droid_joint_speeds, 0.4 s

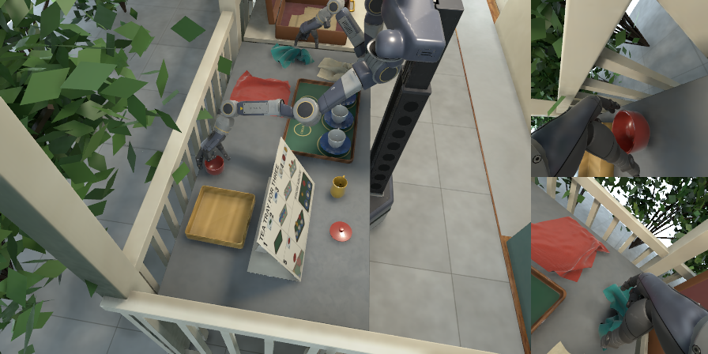R joints 10 -2 19 131 17 -96 -21, 362 -286 151, 0 0 -100, 100 -1 0, 62, tips 15 -6 124, 15 99 125, 6 44 74, -10 40 66, -21 39 60. L joints 24 63 -66 29 13 -61 40, 671 422 56, -21 37 -90, -87 -49 0, 96, tips 15 12 123, 24 -106 124, 7 -106 125, -10 -40 66, -22 -39 60. Torso joints 631. Base. Camera 321 1305 1270, 9 -57 -82, -99 -15 0

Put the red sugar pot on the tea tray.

[0.00, 0.00, 0.00, 0.00, 0.00, 0.00, 0.00, 0.36, 0.000, 0.000, 0.000, 0.000, 0.000, 0.000, 0.000, 0.000, 0.000, 0.000, 0.000, 0.000, 0.000, 0.000, 0.000, -0.06, -0.03, 0.00, -0.14, -0.02, 0.11, 0.03, 0.00, 0.000, 0.000, 0.000, 0.000, 0.000, 0.000, 0.000, 0.000, 0.000, 0.000, 0.000, 0.000, 0.000, 0.000, 0.000, 0.000, 0.000, 0.000, 0.000]
